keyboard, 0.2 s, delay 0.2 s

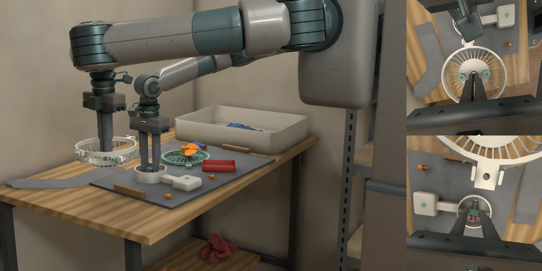R -168 520 1624, 0 100 0, -80 0 60, 36. L -279 420 1476, 0 100 -1, 80 0 -60, 5. Base. Camera 569, 0 25 97, 100 0 0

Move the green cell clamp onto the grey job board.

R> d1 L> x5
